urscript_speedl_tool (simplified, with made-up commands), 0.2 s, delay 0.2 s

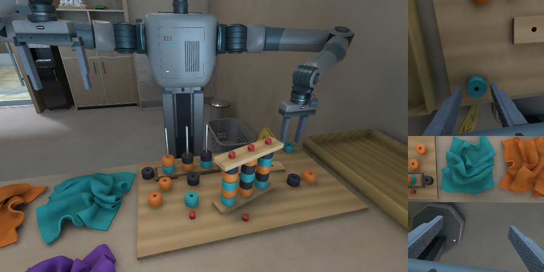R -412 182 628, 0 100 0, -99 0 -11, 128. L 356 437 760, 0 100 1, -97 0 -24, 56. Base. Camera 495, 1 48 87, 100 -2 0

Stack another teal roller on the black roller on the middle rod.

right: speedl(in_tool([0.000, 0.000, 0.000, 0.00, 0.00, 0.00]), a=5)
right: rq_move(0)
left: speedl(in_tool([0.001, 0.000, 0.021, 0.00, 0.00, 0.00]), a=5)
left: rq_move(143)
set_base([0.000, 0.000, 0.00])
